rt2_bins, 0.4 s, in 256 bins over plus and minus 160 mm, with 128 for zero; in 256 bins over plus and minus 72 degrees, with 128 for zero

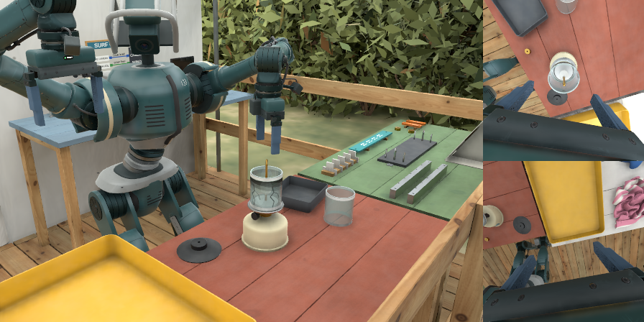R 349 -425 429, 0 0 -100, 0 -100 0, 110. L 491 16 289, 1 -1 -100, 83 -55 1, 110. Base. Camera 1115 -795 632, -62 70 -36, 75 66 0

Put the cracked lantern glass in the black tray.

0 128 128 128 128 128 128 0 128 127 66 128 128 128 1 128 128 128
